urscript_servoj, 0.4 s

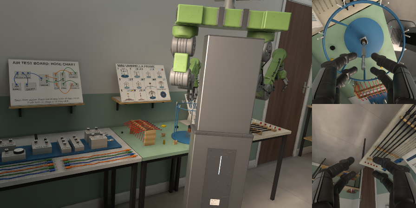R joints 43 -7 63 86 117 153 14, 429 -519 438, 35 -31 -88, 53 84 -9, 39, tips 18 -28 147, 18 27 146, -18 27 146, -18 -27 146. L joints -18 -3 67 50 118 151 140, 513 57 304, 0 -1 -100, -100 -8 0, 30, tips 18 23 147, 18 -23 147, -18 -23 146, -18 23 147. Torso joints 805. Base. Camera -1236 337 639, 98 -1 -22, 0 -100 7
servoj([0.7526, -0.1199, 1.1061, 1.5006, 2.0365, 2.6637, 0.2488]) # right
rq_move(175) # right
set_thumb([0.018, -0.028, 0.147]) # right
set_index([0.018, 0.027, 0.146]) # right
set_middle([-0.018, 0.027, 0.146]) # right
set_ring([-0.018, -0.027, 0.146]) # right
servoj([-0.3102, -0.0550, 1.1779, 0.8717, 2.0567, 2.6323, 2.4459]) # left
rq_move(195) # left
set_thumb([0.018, 0.023, 0.147]) # left
set_index([0.018, -0.023, 0.147]) # left
set_middle([-0.018, -0.023, 0.146]) # left
set_ring([-0.018, 0.023, 0.147]) # left
set_torso([0.805])
set_base([0.000, 0.000, 0.0000])

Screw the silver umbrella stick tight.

set_index([0.018, 0.028, 0.147]) # right
set_middle([-0.018, 0.028, 0.147]) # right
set_ring([-0.018, -0.028, 0.147]) # right
servoj([-0.3043, -0.0468, 1.1260, 0.9000, 2.0860, 2.5968, 2.4693]) # left
rq_move(230) # left
set_thumb([0.018, 0.013, 0.145]) # left
set_index([0.018, -0.010, 0.144]) # left
set_middle([-0.018, -0.012, 0.144]) # left
set_ring([-0.018, 0.011, 0.144]) # left
set_base([0.000, 0.000, -0.0002])
